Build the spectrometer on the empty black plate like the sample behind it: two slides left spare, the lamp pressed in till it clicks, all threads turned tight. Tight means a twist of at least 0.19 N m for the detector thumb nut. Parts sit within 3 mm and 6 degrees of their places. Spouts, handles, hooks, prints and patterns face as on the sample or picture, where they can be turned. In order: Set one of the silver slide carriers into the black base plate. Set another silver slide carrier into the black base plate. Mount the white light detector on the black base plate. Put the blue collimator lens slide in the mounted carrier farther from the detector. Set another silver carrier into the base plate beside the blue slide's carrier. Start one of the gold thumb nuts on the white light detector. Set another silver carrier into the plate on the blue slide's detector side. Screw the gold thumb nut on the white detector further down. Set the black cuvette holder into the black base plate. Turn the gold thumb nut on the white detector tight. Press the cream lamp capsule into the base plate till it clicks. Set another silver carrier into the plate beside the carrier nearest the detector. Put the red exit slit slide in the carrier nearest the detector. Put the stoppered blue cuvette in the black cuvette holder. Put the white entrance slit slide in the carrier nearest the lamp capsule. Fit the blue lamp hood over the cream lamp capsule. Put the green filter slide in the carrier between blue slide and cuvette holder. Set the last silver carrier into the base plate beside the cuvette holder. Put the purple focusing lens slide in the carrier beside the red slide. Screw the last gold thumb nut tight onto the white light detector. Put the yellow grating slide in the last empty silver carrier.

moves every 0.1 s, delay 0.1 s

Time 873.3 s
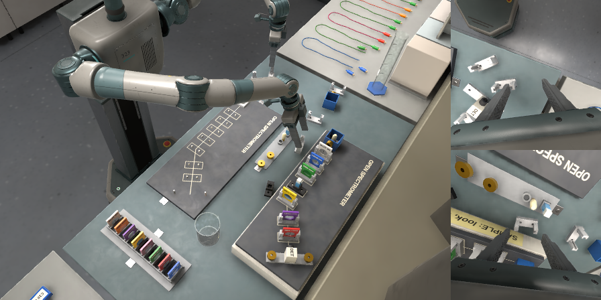C555 R568797468535593486537500593079e467713448 L546799582500600500516500599079e505710654

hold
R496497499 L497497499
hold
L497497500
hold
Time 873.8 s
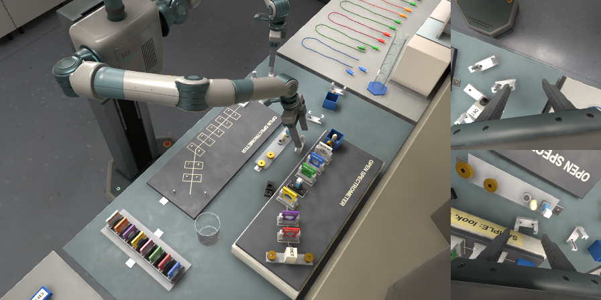C555 R567797468535593486537500593079e466712447 L546798582500600500516500599079e505710654

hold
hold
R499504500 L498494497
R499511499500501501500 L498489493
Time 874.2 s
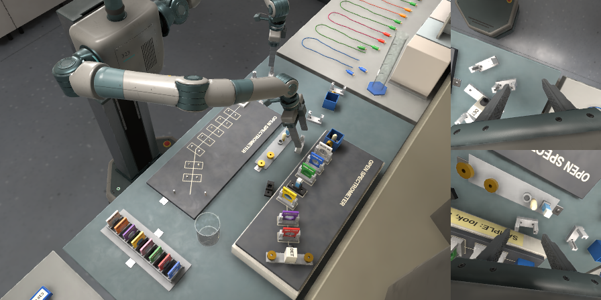C555 R567797468535593486537500593079e466712447 L546798582500600500516500599079e505710654

R499520499 L497489483
R499525499 L497493473
R500526500 L497500466
R499524500 L497504465
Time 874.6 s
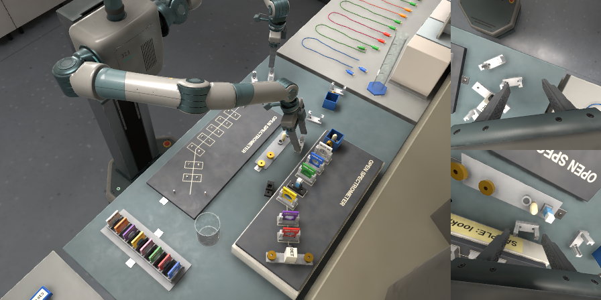C555 R568804468534593486538500593079e467717448 L545795575500600500516500599079e508717653

R499517500 L497508472
R498511500 L497509482
L497506491
hold
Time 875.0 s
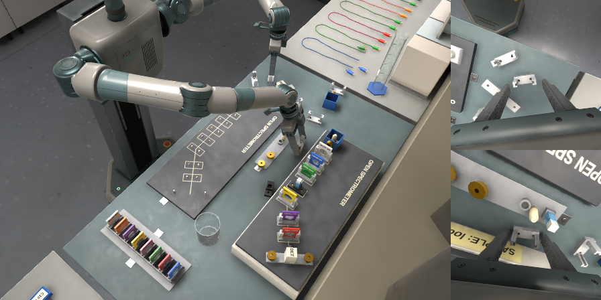C555 R568811468534593486537500593079e468722449 L545798567500600500516500599079e514739646

hold
hold
hold
hold
L498505500
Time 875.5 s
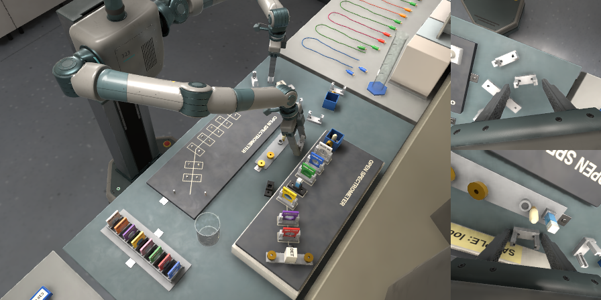C555 R568811468534593486538500593079e468722450 L545799566500600500516500599079e515740645

L498511500500501500500
L499519500
L499524500
L499525500
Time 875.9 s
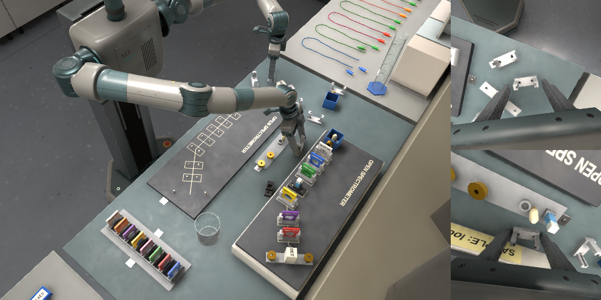C555 R568811468534593486538500593079e468722450 L545803566500600500517500599079e515741645

L499523500
L499516500
L498511500
hold
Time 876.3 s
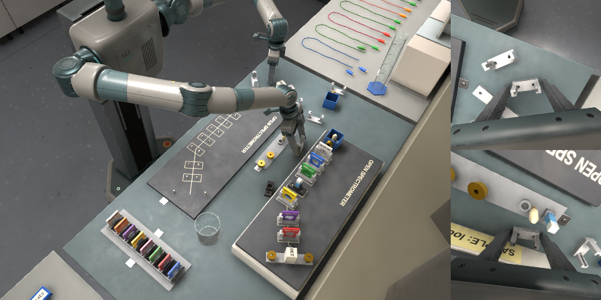C555 R568811468534593486538500593079e468722450 L545811566500600500517500599079e514744645

hold
hold
hold
R498499500501501500480 L499499500500500500479
hold
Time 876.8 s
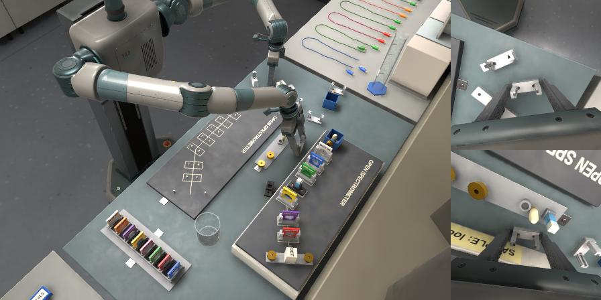C555 R568811468534593486538500593079e468722450 L545812566500600500517500599079e514744645

hold
hold
R498496500500500499494 L499496500
R498491500 L498490500500500500494
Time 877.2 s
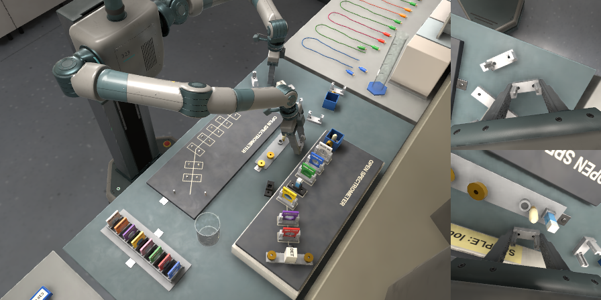C555 R568811468534593486538500592064e468722450 L545812566500600500517500599063e514744645

R498478499 L498478500
R497462499500501500500 L498463500500502500500
R490454497500504500500 L497455498500506500500
R479456493500510500500 L495456496500513500500
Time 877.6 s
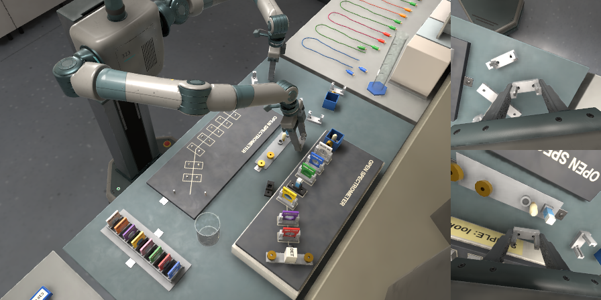C555 R568803468534593486539500592064e467718448 L545804566500600500518500598063e514742645

R464468487500515500500 L491467491500518500500
R451481481500518500500e483460474 L486481485500522500500
R441492478500519501500e480462471 L482492478500523500500e513520480
R436497476500519501500e479465472 L478498473500523500500e515517477
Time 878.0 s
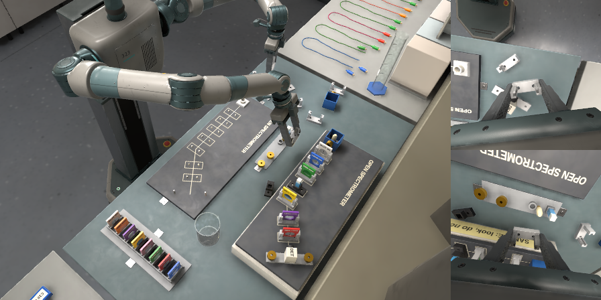C555 R556793463532592480554499584064e463704441 L542794562500600500539500592063e517743643

R434498476500519501500 L475499470500523500500e517511475
R434499476500520501500 L474499469500523500500e518507474
R434499476500520501500 L473498469500524500500e519504472
R434500477500520501500 L473498469500524500500e519502472
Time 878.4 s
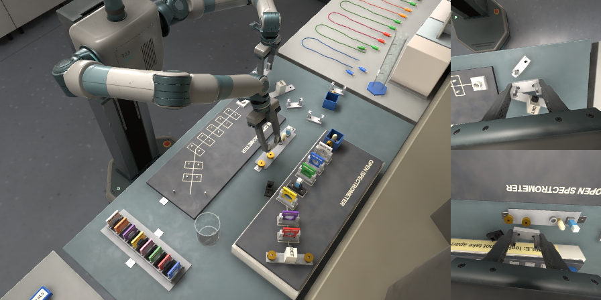C555 R534792455527593473572499570064e455691431 L534794552500600500563500578063e522747635

R433500476500520500500 L473498469500523500500e519501471
R433499476500520500500 L473499469500523500500e519502468
R433499476500520500500 L473499468500523501500e519501466
R434500477500520501500 L473499468500523501500e519497465
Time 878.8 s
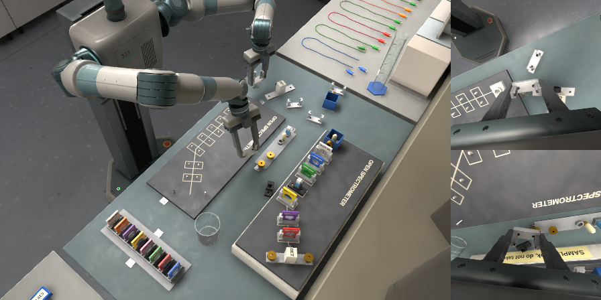C555 R512792447520593468586499551064e446682423 L525794541500600500582500557063e529748624

R434500477500520501500 L474498468499523500500e518495464
R434500477500520501500 L474498469499523500500e517494463
R433502477500520501500 L474498469500523500500e517496461
R433505478500520501500e473507466 L473498469500523500500e516493458
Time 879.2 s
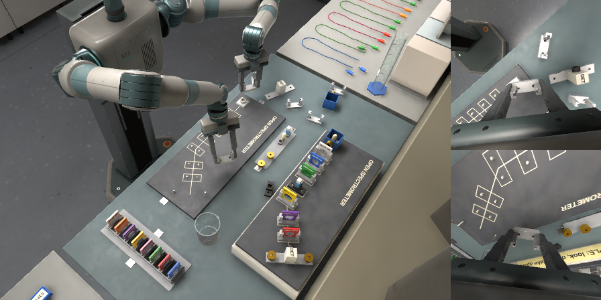C555 R490792439512593464595499530064e438676416 L517794530500600500595500532063e535747612

R435514478500520500500e475520460 L473499469500523500500e515493456
R438523479500520500500e477537455 L473499468500523500500e513490456
R449525482500518500500e483535465 L473499468500523500500e512490455
R463521489500515501500 L473499469500523500500e510493454
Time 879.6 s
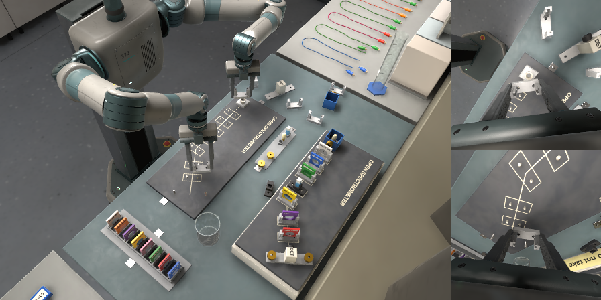C555 R468798431503593463600499506064e428680404 L508794520500600500600500505063e541744597

R478513495500510501500 L474498469499524500500e507495453
L474498470499524501500e505491453
R496501500500502500500 L474501470500523501500e504492453
L474505471500523500500
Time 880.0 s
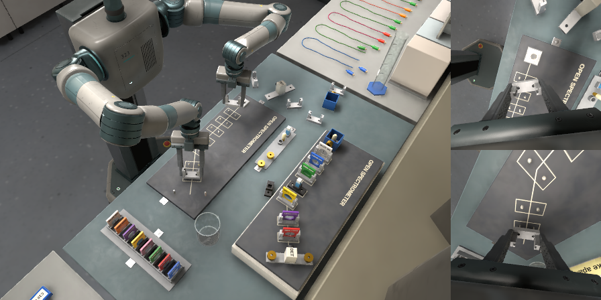C555 R461802429498593463600500495064e426687398 L499794509500600500597500477063e544741581

L477513474500523500500
L481521478499523500500
L486524484499521500500
L491520491499519500500
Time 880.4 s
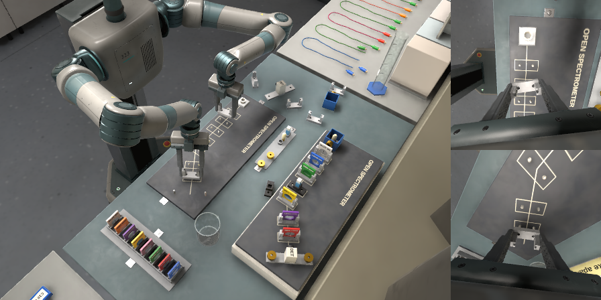C555 R461803429498593463600500495064e426687398 L492799500500600501587500451063e544742566

L495513496499514500500
hold
hold
hold
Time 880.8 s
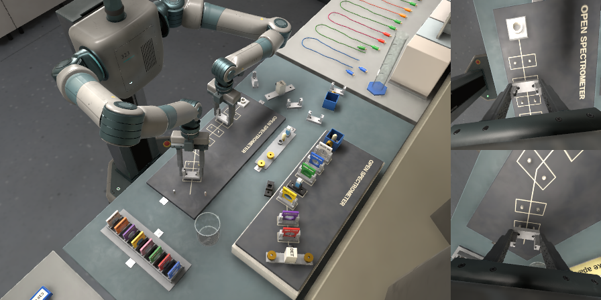C555 R461803429498593463600500495064e426687398 L491804498500600500579500438063e543746564

hold
hold
hold
R499500501
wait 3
R500501502 L500501501501500499500
R500503503 L500503501
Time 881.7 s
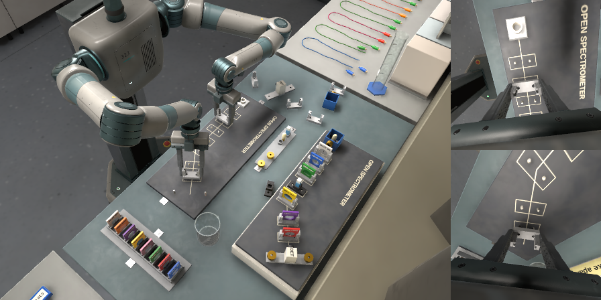C555 R461803429498593463600500495064e426687398 L491804498500600500579500438063e543747564

R500504503 L499505501
R499504502 L499505500
R499504501 L499505500
R499504500501501500500 L499504500
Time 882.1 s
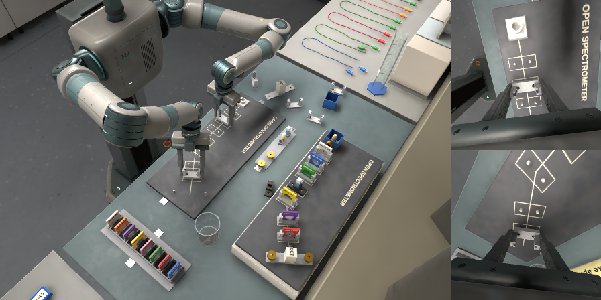C555 R462804430498593463600500495064e427689399 L491806498500600501579500438063e543747563

R499504500 L499504500
R499503500 L499503500
R499502500
hold
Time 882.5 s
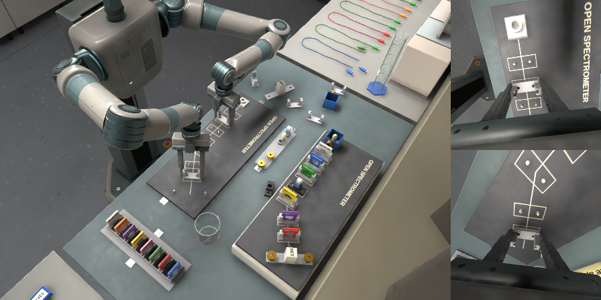C555 R461806430498593464600500494064e428690398 L491807498500600501579500438063e543749564

hold
hold
R499501501e501506498 L499501501
R499502501e500510496 L499502501
R499502501e498515493 L499503500
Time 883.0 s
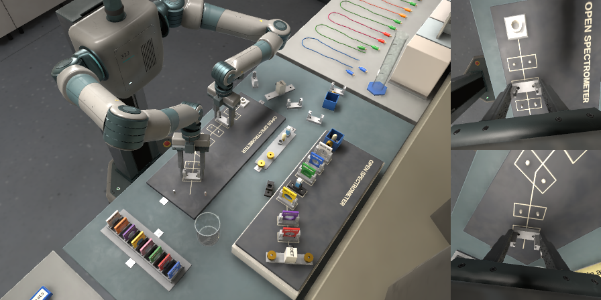C555 R461807430498593464600500494064e428691398 L491808498500600501579500438063e543749564

R499502500500499500511e497515492 L499502500500500500511
Re497511494
R499500500500500500500
hold
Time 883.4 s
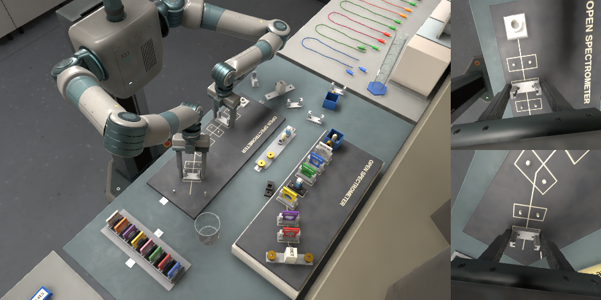C555 R462807430498593464600500495075e427695396 L491809498500600501579500438074e542749564

R499498500 L499498500
R499493500 L498493501
R499486500 L498486501
R499471498501498500500 L499471501500499499500
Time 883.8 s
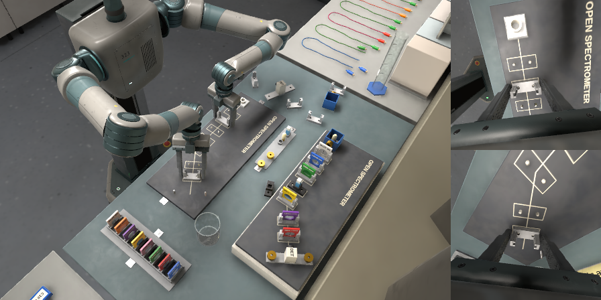C555 R462806430498593463600500494075e427695396 L491808498500600500579500438074e543749564

R498458494502495500500 L501459501500497499500
R498447484503491500500 L507457506500491500500
R496445472505488500500e442467481 L515465512500485500500
R495449461506487500500 L528479521501481500500
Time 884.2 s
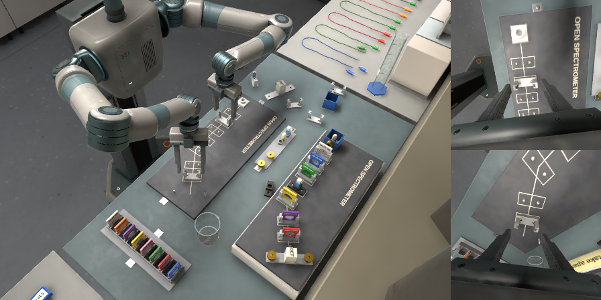C555 R461792426500594466600500501075e419686393 L493795499501600500582500443074e544742563

R494457453506486500500 L538490528501479500500
R494472449505486501500 L544497533501478500500
R495485448505485501492 L547499535500478500473
R494494448505485501500 L548499535500478500500
